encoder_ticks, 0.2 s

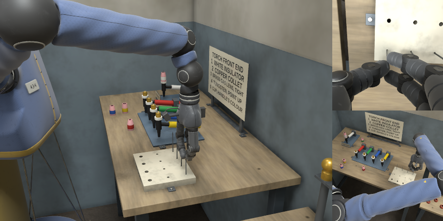R joints 126 43 -126 106 -73 22 40, 750 -314 99, -1 2 -100, -30 95 2, 0, tips 0 -8 176, 15 8 178, -15 5 177. Torso joints 539. Base. Camera 731 -1221 611, -5 93 -37, 100 4 -2
3477,2540,610,3251,1223,2299,2509,0,0,-8,176,15,8,178,-15,5,177,539,0,0,2048

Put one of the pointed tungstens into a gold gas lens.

3497,2538,620,3244,1200,2321,2500,0,0,-5,175,15,4,176,-15,4,176,539,0,0,2048
